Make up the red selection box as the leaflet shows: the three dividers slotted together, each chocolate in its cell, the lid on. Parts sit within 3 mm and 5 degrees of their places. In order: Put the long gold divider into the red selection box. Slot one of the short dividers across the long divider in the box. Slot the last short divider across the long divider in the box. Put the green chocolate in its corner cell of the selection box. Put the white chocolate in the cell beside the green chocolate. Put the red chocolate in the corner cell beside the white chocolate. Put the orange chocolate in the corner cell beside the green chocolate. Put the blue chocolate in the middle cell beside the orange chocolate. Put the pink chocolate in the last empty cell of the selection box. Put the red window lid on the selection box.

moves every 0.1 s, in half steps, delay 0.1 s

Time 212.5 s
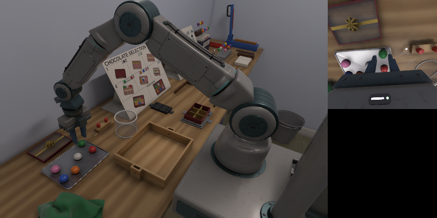C535 R422653409500600500551500586033e483533391

R502520501500500500496
R502516501
R500510500500500500497
hold
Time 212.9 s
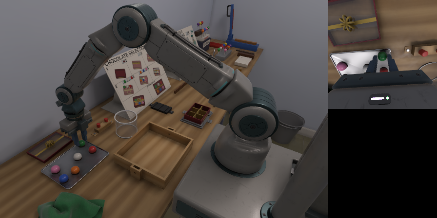C535 R422657409501600500551500586026e481535392

R500500500500500500497
hold
hold
R500484500500500500496
R500466500500500500509
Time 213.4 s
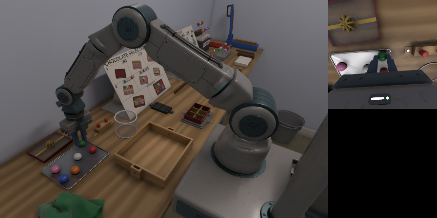C535 R422657409501600500551500586025e481536392

R500440500
R504424501
R515420505
R532430513
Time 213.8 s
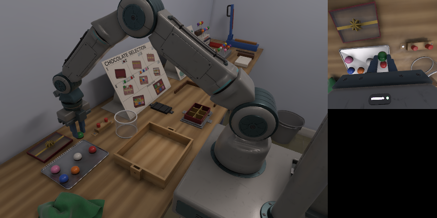C535 R423644410500600500551500586025e485529391

R557438524
R579446535
R592458542
R597472543
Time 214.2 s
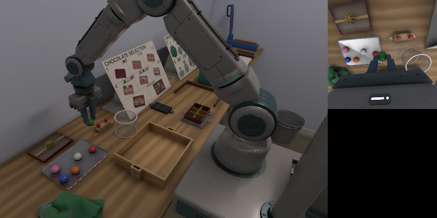C535 R436632415500600500551500586025e496516392

R600482542
R602486543
R603490545
R603494545
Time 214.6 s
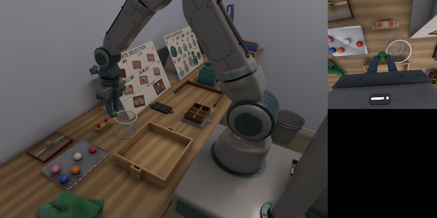C535 R457628424500600500551500586025e509507395

R601496545
R601498545
R603500545
R603500545
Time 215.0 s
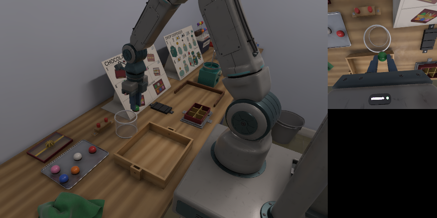C535 R479627434500600500551500586025e521501399

R601500545
R601504545
R601506545
R601508545
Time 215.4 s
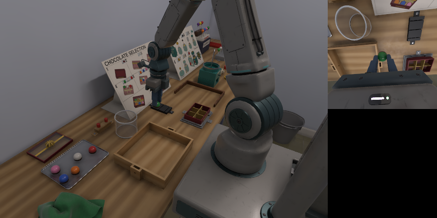C535 R500628444500600500551500586025e532498402

R600510547
R600514547
R600522547
R597528543
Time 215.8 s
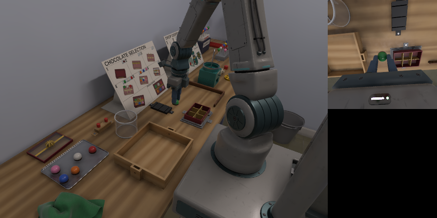C535 R521630453500600499551501586025e541498408

R586540540
R571550534
R545554522
R520550509
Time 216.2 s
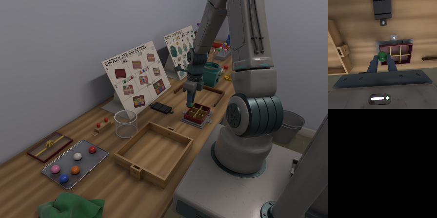C535 R538639461500600499551501586025e548503418

R506546502
R500542500
R499536502
R500528500
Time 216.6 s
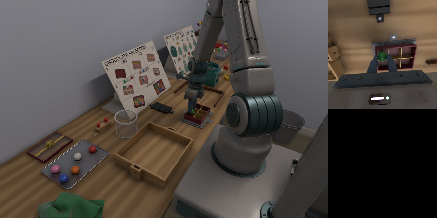C535 R539649462500600499551501586025e548509426

R500516500
hold
hold
hold
R500500500500500500510
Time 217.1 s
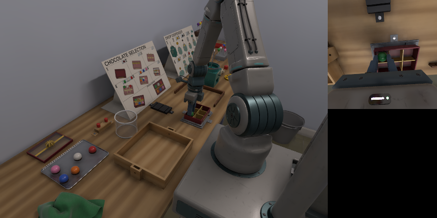C535 R539652462500600499551500586025e547512429

hold
hold
hold
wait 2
R500486500
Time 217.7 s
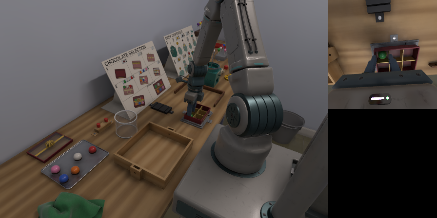C535 R539652462500600499551500586035e547512429

R498470499
R493450496
R483440488
R462438476
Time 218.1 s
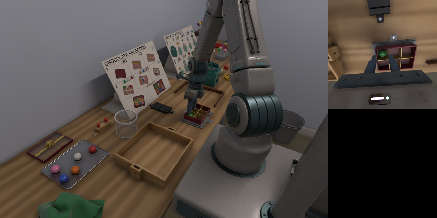C535 R539646462500600500551500586035e548508425

R440446465
R424460455
R414472450
R409482444
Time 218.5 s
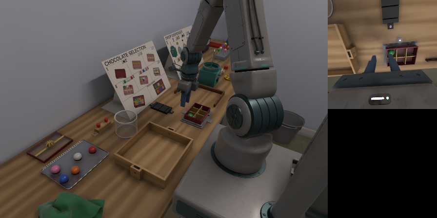C535 R528635455500600500551500586035e543500413

R407488443
R407492443
R409494444
R407496443
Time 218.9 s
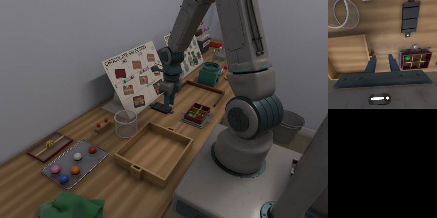C535 R508632443501600500551500586035e534498404

R407496445
R407498445
R409498444
R407498443
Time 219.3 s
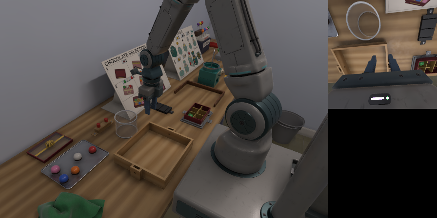C535 R487631430501600500551500586035e522500397

R407498443
R407500443
R409502444
R409504444
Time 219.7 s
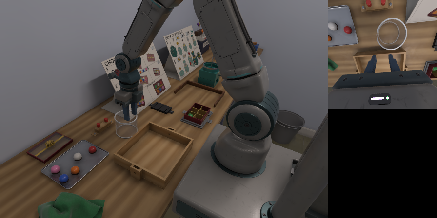C535 R469631419501600500551500586035e515502392

R409504444
R407506443
R409508444
R409514446
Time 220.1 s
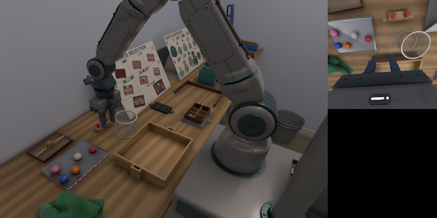C535 R450632407501600500551500586035e504507387

R410522446
R417536451
R428548457
R451558471
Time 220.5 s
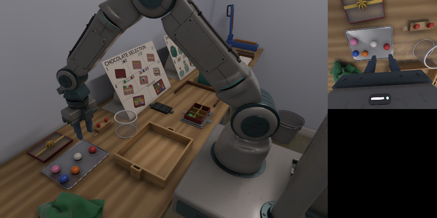C535 R431637396501600500551499586035e492516381

R474562485
R491552497
R498538499
R502520501
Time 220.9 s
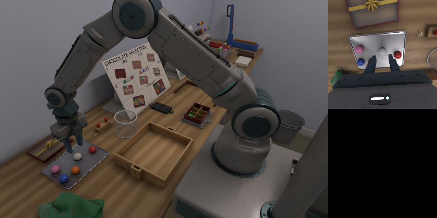C535 R424649392501600500551500586035e484526380

hold
hold
hold
R500508500
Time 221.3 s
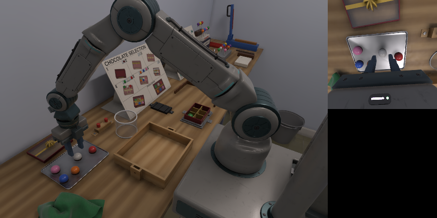C535 R424651392501600500551500586035e483528380

R500516500
R500520500
R501522503500500500497
R502520501
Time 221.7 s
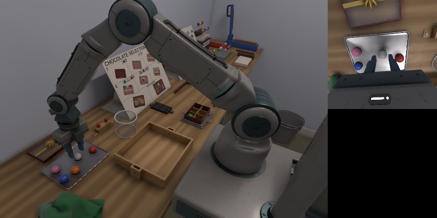C535 R424654392501600500551500586035e482530380

R500516500500500500497
R500510500
R500504500500500500497
hold
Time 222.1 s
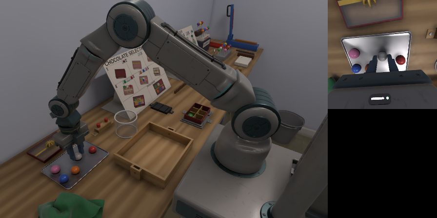C535 R425658392501600500551500586026e481532381

R500500500500500500497
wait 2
R500486500
R500468500
R500442500
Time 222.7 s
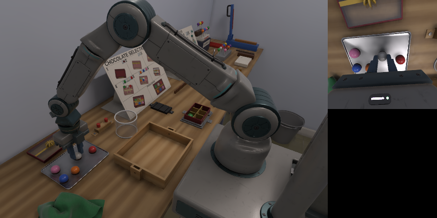C535 R424655392501600500551500586025e482530381

R504424501
R513424506
R526434517
R549444531
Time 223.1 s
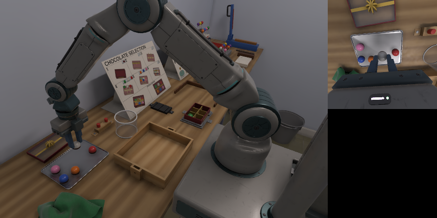C535 R426641393501600500551500586025e487522380

R567448544
R582458551
R587470555
R590482558
